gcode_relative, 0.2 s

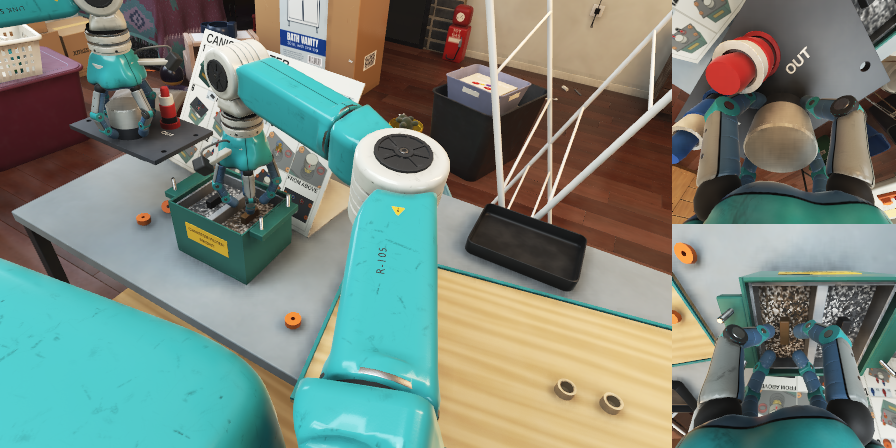R 500 34 128, 0 0 -100, 82 57 0, 33, tips 0 -23 123, 23 0 123, 0 23 123, -23 0 123. L 520 268 196, -1 1 -100, -17 -99 -1, 51, tips 0 31 122, 34 0 123, 0 -34 123, -31 0 122. Base. Camera -12 -280 566, 74 23 -63, 35 -94 6

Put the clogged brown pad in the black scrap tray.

T1 G91 G1 X-0.3 Y0.4 Z-17.1 A-0.1 B0.1 C0.2 S32.2
T2 G91 G1 X0.0 Y0.0 Z0.0 A0.0 B0.0 C0.0 S36.4
T2 M100 (index) 0.0 0.0 -1.0
